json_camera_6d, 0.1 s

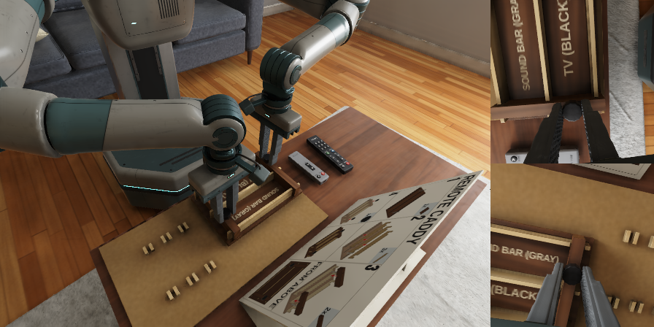R -47 113 603, -3 69 73, -74 47 -48, 26. L 64 -20 729, -4 69 73, -68 -55 49, 26. Camera 1014, 3 -68 -73
{"right": {"position": [-0.047, 0.113, 0.603], "rotation": [0.670, 0.553, -0.495, -0.741, 0.471, -0.478], "gripper": 0.026}, "left": {"position": [0.064, -0.020, 0.729], "rotation": [-0.733, 0.474, -0.487, -0.679, -0.551, 0.485], "gripper": 0.026}}

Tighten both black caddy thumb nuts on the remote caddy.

{"right": {"position": [-0.047, 0.113, 0.602], "rotation": [0.089, 0.725, -0.683, -0.995, 0.040, -0.087], "gripper": 0.000}, "left": {"position": [0.064, -0.020, 0.730], "rotation": [-0.994, 0.051, -0.093, -0.101, -0.726, 0.681], "gripper": 0.000}}
